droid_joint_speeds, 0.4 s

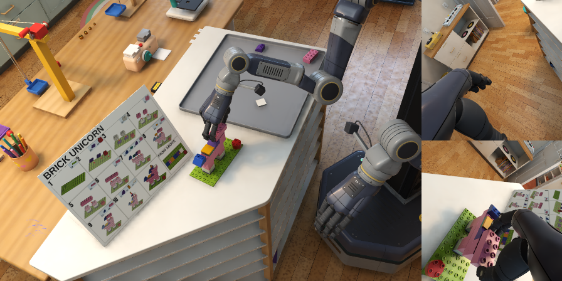R joints -18 39 40 87 -3 -86 -53, 587 -243 132, 8 -17 -98, 90 44 -1, 58, tips 14 11 124, 23 84 125, 6 84 125, -10 42 56, -22 42 51. L joints 46 52 -52 108 35 -98 26, 516 232 235, 0 0 -100, -100 0 0, 96, tips 15 12 123, 21 -106 124, 4 -106 125, -13 -107 122, -28 -104 102. Torso joints 574. Base. Camera 909 553 1139, -22 -59 -78, -86 49 -14

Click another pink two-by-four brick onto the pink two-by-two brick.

[0.00, -0.03, 0.01, -0.03, 0.02, 0.05, 0.00, 0.56, 0.000, 0.026, -0.010, -0.001, -0.010, -0.002, 0.001, -0.009, -0.004, -0.001, 0.003, -0.001, 0.000, 0.000, 0.000, 0.00, 0.00, 0.00, -0.01, 0.00, 0.00, 0.00, 0.00, 0.000, 0.000, 0.000, 0.000, 0.000, 0.000, 0.000, 0.000, 0.000, 0.000, 0.000, 0.000, 0.000, 0.000, 0.000, 0.000, 0.000, 0.000, 0.000]
